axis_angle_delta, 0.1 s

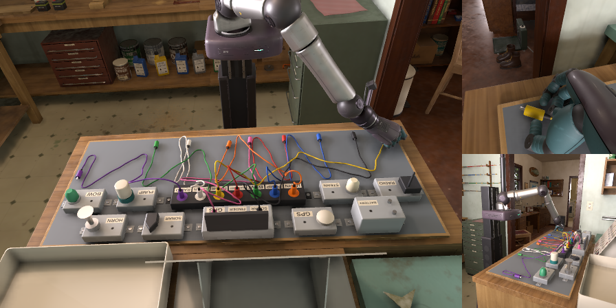R 416 515 915, -43 31 -85, 56 83 2, 12, tips 18 28 107, 17 66 108, 6 43 74, -10 40 66, -22 39 59. Base. Camera 1318 32 1708, -73 -5 -68, 0 100 -6

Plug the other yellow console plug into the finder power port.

position: 0.0 0.1 -0.6; rotation: 0.73 -0.53 -0.44 0.1; gripper: 1.2; thumb: 0.0 0.0 0.0; index: 0.1 0.1 0.0; middle: 0.0 0.0 -0.1; ring: 0.0 0.0 0.0; little: 0.0 0.0 0.0
